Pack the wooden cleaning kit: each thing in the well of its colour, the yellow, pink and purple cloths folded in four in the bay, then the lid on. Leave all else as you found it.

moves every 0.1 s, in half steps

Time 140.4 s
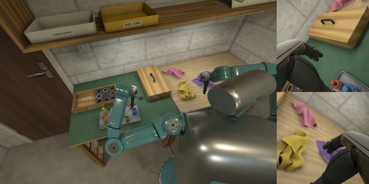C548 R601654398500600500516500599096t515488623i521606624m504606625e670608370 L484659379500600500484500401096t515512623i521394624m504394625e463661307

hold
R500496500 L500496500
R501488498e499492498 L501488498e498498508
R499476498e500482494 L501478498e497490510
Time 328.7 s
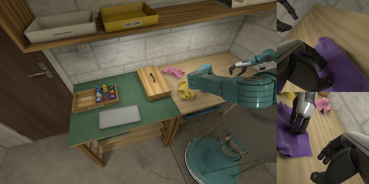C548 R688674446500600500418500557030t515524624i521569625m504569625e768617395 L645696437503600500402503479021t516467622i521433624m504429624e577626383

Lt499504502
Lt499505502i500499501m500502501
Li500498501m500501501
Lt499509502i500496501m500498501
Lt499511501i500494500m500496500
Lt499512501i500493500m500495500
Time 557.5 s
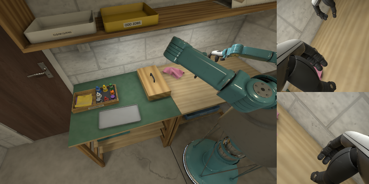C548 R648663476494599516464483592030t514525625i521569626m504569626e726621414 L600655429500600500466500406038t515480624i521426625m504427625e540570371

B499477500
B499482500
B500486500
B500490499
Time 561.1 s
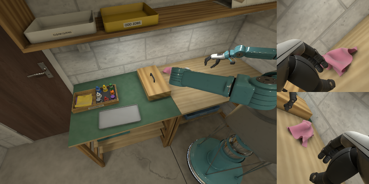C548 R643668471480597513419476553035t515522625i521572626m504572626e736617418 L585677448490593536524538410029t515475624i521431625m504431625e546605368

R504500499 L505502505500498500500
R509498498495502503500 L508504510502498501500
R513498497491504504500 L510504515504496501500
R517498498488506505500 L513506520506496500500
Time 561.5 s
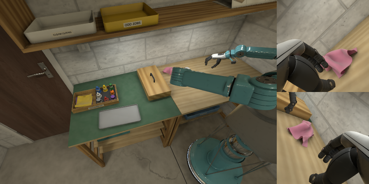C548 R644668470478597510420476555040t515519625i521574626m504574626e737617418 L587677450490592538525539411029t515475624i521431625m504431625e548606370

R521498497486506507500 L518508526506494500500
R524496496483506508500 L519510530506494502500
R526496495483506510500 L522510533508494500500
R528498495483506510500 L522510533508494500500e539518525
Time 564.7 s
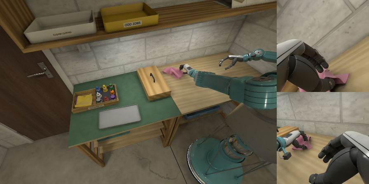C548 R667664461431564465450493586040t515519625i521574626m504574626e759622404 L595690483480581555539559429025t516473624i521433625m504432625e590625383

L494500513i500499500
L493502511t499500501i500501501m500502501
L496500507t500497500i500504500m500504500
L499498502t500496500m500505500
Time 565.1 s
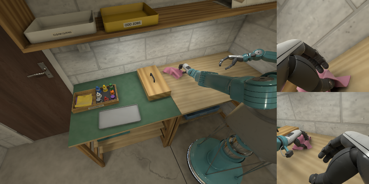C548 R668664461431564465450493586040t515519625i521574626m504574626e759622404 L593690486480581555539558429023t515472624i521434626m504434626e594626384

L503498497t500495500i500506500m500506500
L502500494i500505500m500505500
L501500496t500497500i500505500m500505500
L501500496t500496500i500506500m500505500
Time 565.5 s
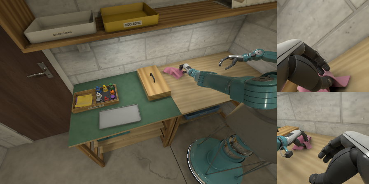C548 R667664461431564465450493586040t515519625i521574626m504574626e759622404 L594690485480581555539559429012t515468624i521441625m504440625e592626384

L501500496t500496500i500505500m500505500
Lt500496500i500505500m500505500
Lt500496500i500506500m500506500
L502500501t500495500i500506500m500505500
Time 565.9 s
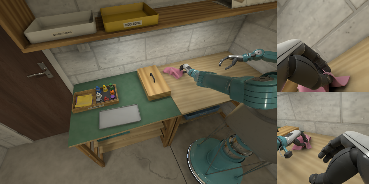C548 R667664461431564465450493586040t515519625i521574626m504574626e759622404 L594690484480581555539559429002t516463624i521447626m504447626e592626384

Li500507499m500506500
Lt500495500m500505500
Lt500493500
Lt500493498i499505498m500502499
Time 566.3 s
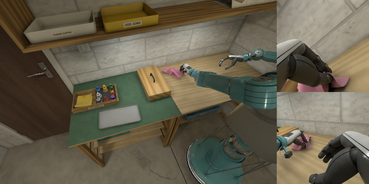C548 R667664461431564465450493586040t515519625i521574626m504574626e759622404 L594690484480581555539559429000t515463626i522450626m504452626e592626384

Lt501483494i498511496m500506497
Lt503474489i497517492m501509495
Lt503471488i498518492m501509495
hold
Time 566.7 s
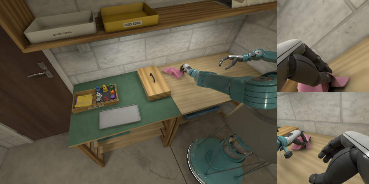C548 R667664461431564465450493586040t515519625i521574626m504574626e759622404 L594690484480581555539559429000t515462625i522451625m505453626e592626384

L500498500
L501496498
L501490498496500499500
L501486498494500498500
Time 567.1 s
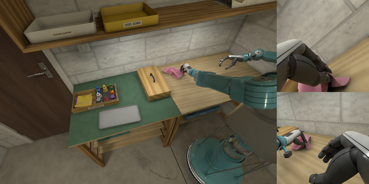C548 R668664461431564465450493586040t515519625i521574626m504574626e759622404 L595689484480581554539558428000t515462625i521452625m505453626e590625384

L502480499493502496500
L505476497491504495500
L505472495491504495500
L510468492489504495500
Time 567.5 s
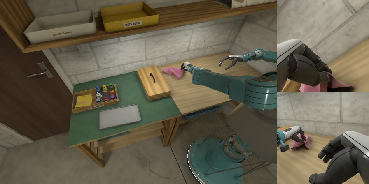C548 R667664461431564465450493586040t515519625i521574626m504574626e759622404 L595684483483585550539552424000t515461625i521451625m505453626e582621385

L513466491487504494500
L515466490487504494500e469466506
L520466487487504494500e472466505
L523464483487506494500e474468505
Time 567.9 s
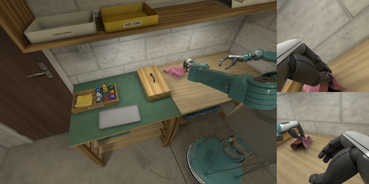C548 R667664461431564465450493586040t515519625i521574626m504574626e759622404 L599677480488590542539543419000t515461625i521451625m505453626e576614386

L526464482485506494500
L526464482485506494500
L527464482487506494500
L526464482487506494500
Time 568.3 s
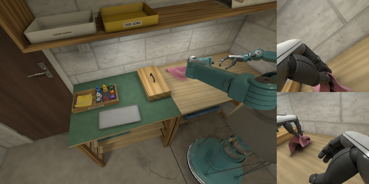C548 R667664461431564465450493586040t515519625i521574626m504574626e759622404 L605669476494594534537533413000t515461625i521451625m505453626e571608386

L528464481487506494500
L528464481487506494500
L528466481485506494500e494468507
L527468478485506494500e495468505
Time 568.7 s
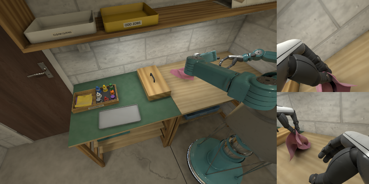C548 R667664461431564465450493586040t515519625i521574626m504574626e759622404 L611662472500597524534523409000t515461625i521451625m505453626e569602387

L527470476486506496500
L527472476488506497500
L528476474488506497500
L528478474489504495500
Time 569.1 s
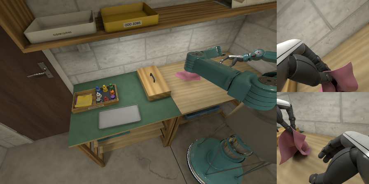C548 R668664461431564465450493586040t515519625i521574626m504574626e759622404 L617656466503599516530514406000t515461625i521451625m505453626e568597388

L528478474488504497500
L528480472488504497500
L526482474488504497500
L521484477490504497500e499484502
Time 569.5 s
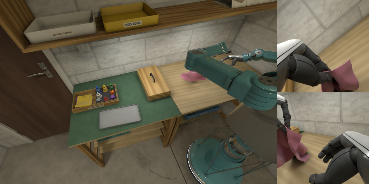C548 R668664461431564465450493586040t515519625i521574626m504574626e759622404 L623652460506600507528505404000t515461625i521451625m505453626e569595388

L517486482492504498500e501484502
L514490485494502498500
L511494490496502499500
L505496495
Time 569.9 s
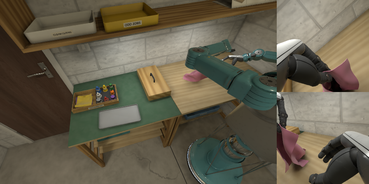C548 R668664461431564465450493586040t515519625i521574626m504574626e759622404 L627649457508600503526501403000t515461625i521451625m505453626e569593389

L501498498498500499500
L500500500
hold
hold
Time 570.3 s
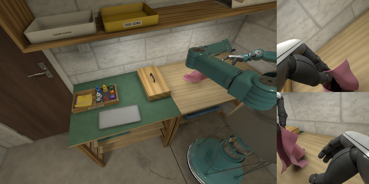C548 R667664461431564465450493586040t515519625i521574626m504574626e759622404 L627649456508600502526500403000t515461625i521451625m505453626e569593389

hold
hold
hold
hold
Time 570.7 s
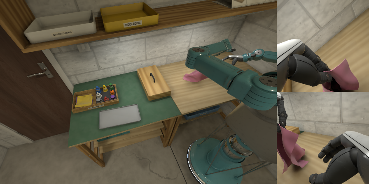C548 R667664461431564465450493586040t515519625i521574626m504574626e759622404 L627649456508600502526500403000t515461625i521451625m505453626e569593389

hold
hold
hold
hold
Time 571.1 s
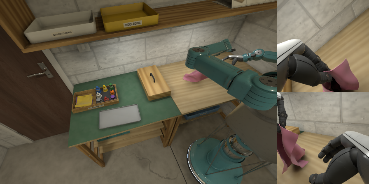C548 R667664461431564465450493586040t515519625i521574626m504574626e759622404 L627649456508600502526500403000t515461625i521451625m505453626e569593389

hold
hold
hold
hold
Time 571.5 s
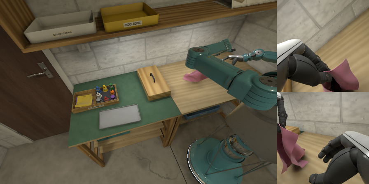C548 R667664461431564465450493586040t515519625i521574626m504574626e759622404 L627649456508600502526500403000t515461625i521451625m505453626e569593389

hold
hold
hold
hold
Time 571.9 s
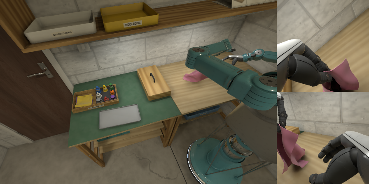C548 R667664461431564465450493586040t515519625i521574626m504574626e759622404 L627649456508600502526500403000t515461625i521451625m505453626e569593389

hold
hold
hold
hold
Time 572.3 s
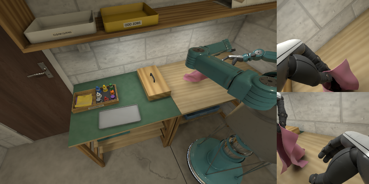C548 R667664461431564465450493586040t515519625i521574626m504574626e759622404 L627649456508600502526500403000t515461625i521451625m505453626e569593389

hold
hold
hold
R498498499t500503500i500498500m500499500 L500500500500502500500
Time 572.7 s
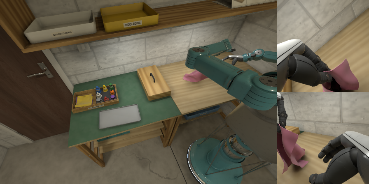C548 R667664461431564465450493586040t515519625i521574626m504574626e759622404 L627649456508600502526500403000t515461625i521451625m505453626e569593389

R496496499t500507499i500495499m500498499 L500500500500504500500
R494494500t500503500i500498500m500497500 L499500502500506500500
R490490499501502498500i500499500m500498500 L499500502500510500500
R484486498 L498500501500514500500
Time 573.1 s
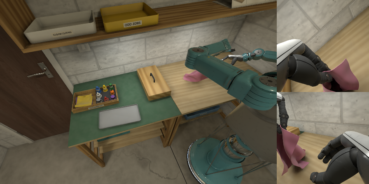C548 R666663461432564466450494587034t515523624i521571625m504572625e759621404 L627649457508600502521500402000t514461625i521452625m505453626e569593388

R482484499498502499500 L498500501501516498500
R479482501498502499500 L497500503501518498500
R477480502499502498500 L497500505500520500500
R477478500 L498500506500520500500
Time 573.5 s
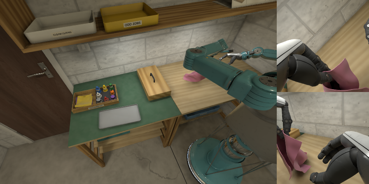C548 R662659461432565466452495587034t515522625i521571626m504571625e758619407 L626649457508600501508500400000t514461625i521452625m505453626e566593387

R477478500499502498500 L499500504500520500500
R477480500e493480517 L497500503500522500500
R475480500499502498500 L497500503500522500500
R475478500 L497500503500520500500
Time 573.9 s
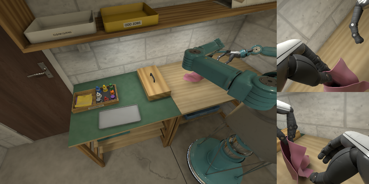C548 R657655461432566466453497588034t515522625i521571626m504571625e756615410 L626649458508600500492500400000t514461625i521452625m505453626e564593386

R477478500 L497500503500520500500
R477480500499502498500 L497500503501522498500
R477480500 L497500503501522498500e494492498
R477480500499502498500 L497500503498520499500
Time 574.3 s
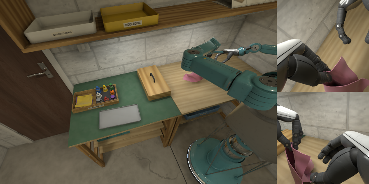C548 R652650461433566466454498589034t515522625i521571626m504571625e754613413 L625649459509600498476501403000t514461625i521452625m505453626e563592385

R477478500 L498498506500520500500
R479482501499502498500 L499498504500520500500
R482484499 L497500503500516500500
R485488500 L499500502500514500500
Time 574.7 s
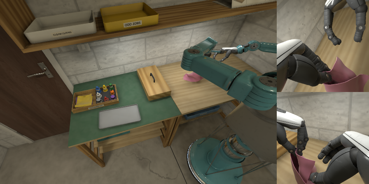C548 R647646461434567467455500589034t515522625i521571626m504571625e751611415 L625649460508600497463500407000t514461625i521452625m505453626e563592385

R489490501 L499500502500510500500
R494494500 L499500502500506500500
R496496499
hold
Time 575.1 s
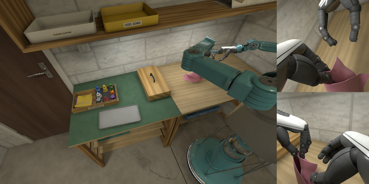C548 R645645461434567467455499589034t515522625i521571626m504571625e750610416 L625649460508600497458500409000t514461625i521452625m505453626e563592385

hold
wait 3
R496502501501500498500t500502500i500498500m500499500
R491506504501500496500t500509498i500494499m500497499
R484512504501500496500t500503500i500498500m500499500
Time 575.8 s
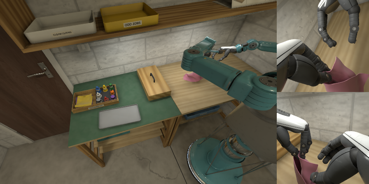C548 R644645461434568467455500589030t515525624i521569625m504570625e749610417 L625649460508600497458500409000t514461625i521452625m505453626e563592385

R482514506502498494500t501508498i500495499m500497499
R480514505503498495500t500497500i500501500m500499500
R480514505503498495500t500497500
R480516505502498494500
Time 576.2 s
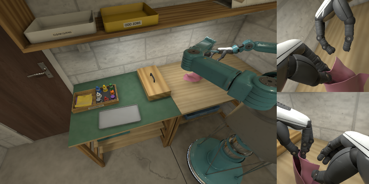C548 R640649462438571467453500588026t515527624i521567625m504568625e744611418 L625649460508600497458500409000t514461625i521452625m505453626e563592385

R480514507502498494500t500500501i500498501m500498501
R482514504503498497500t500503500i500496500m500496500
R485514500t500504500m500496500
R488514497501500498500t500506499i500496499m500498499
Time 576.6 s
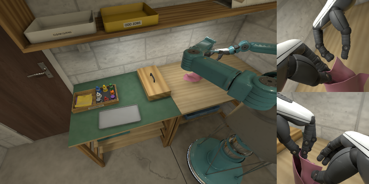C548 R637652463440573467452500588022t515528624i521565625m504565625e740612420 L625649460508600497458500409000t514461625i521452625m505453626e563592385

R489514495t500501500i500499500m500499500
R489514493t500502500i500498500m500499500
R491512494t501508498i500495498m500497499
R493508496t500501500i500499500m499500500
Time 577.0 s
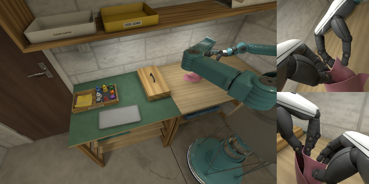C548 R634655461441573467452500588016t516532624i521562625m504564625e738613420 L625649460508600497458500409000t514461625i521452625m505453626e563592385

Rt500497501i500503501m500501501
R498502499
Rt499500501i500499501m500498501
Rt500504500i500495500m500494500
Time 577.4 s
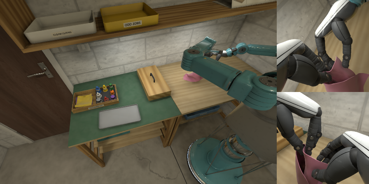C548 R634655461440573467452500588019t515530624i521564626m504564626e737614420 L625649460508600497458500409000t514461625i521452625m505453626e563592385

Rt500505500i500494500
Rt500505500i500493500m500494500
Rt500504500i500494500m500494500
Rt500504500i500493500m500494500
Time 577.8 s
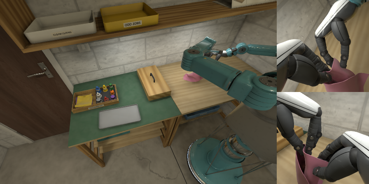C548 R634655461440573467452500588006t515536624i521556626m504557626e737614420 L625649460508600497458500409000t514461625i521452625m505453626e563592385

Rt500505500i500493499m500494499
Ri500493498m500494499
Rt500505500m500494500
Rt500507500i500495499m500495500
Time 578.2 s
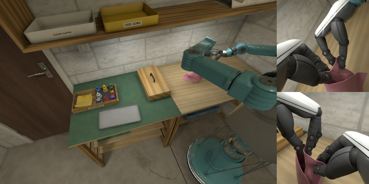C548 R634655461440573467452500588000t515538625i522551625m504550626e737614420 L625649460508600497458500409000t514461625i521452625m505453626e563592385

Rt500506499i500498499m500499499
Rt501513495i499492497m500496497
Rt502522491i498486494m501492496
Rt503528488i497482492m501490495
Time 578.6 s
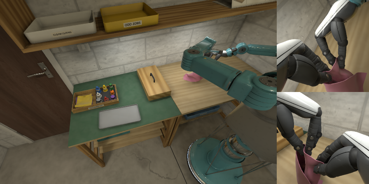C548 R634655461440573467452500588000t515540625i522550625m504549625e737614420 L625649460508600497458500409000t514461625i521452625m505453626e563592385

hold
hold
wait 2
L501500498t504474489i498516492m500508495
L499500498t503485493i500505497m499500497
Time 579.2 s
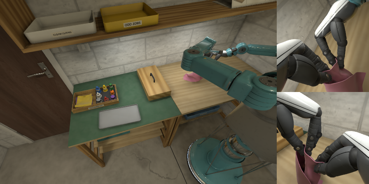C548 R634655461440573467452500588000t515541625i522550626m504547625e737614420 L625649460508600497458500409000t514460625i522452625m504452626e563592385

L497498495t501502498i500491500m499489499
Lt501512500i500484501m500480502
L499498496t501515501i499482501m501483501
R502500501 L497498495t501512501i499487500
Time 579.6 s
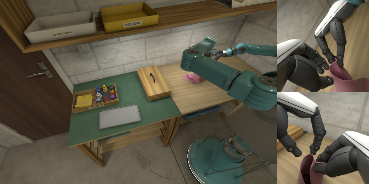C548 R634655461440573467452500588000t515541625i522550626m504547625e737614420 L624649459508600497458500409021t515471625i521435626m504434626e562592385

L497498495t500505500i499495500m500498499
L497498495t500499500i500501500m500501500
L497496495t500502500i500498500m500498500
R502500501 L497494497
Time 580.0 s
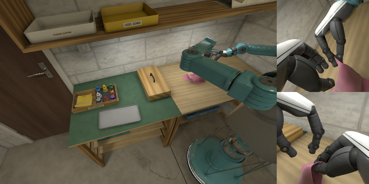C548 R634655461440573467452500588000t515541625i522550626m504547625e737614419 L624648458508600497458500409026t515473625i521432626m504433626e561592384

R504500501 L495488495
R504500501 L491482494
R504500501 L489480493
R506498502 L489480493t500502500i500499500m500498500
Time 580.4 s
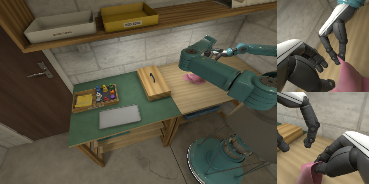C548 R635655462440573467452500588000t515541625i522550626m504547625e738614419 L622644456508600497458500409029t515475625i521430625m505431626e559590383

R508496500 L489480493499500498500t500504500i500497500m500497500
R511492499 L488482491498498493500t500503500
R516484496501504496500 L481492485495494486500
R520476493503506495500 L475502479491492479500
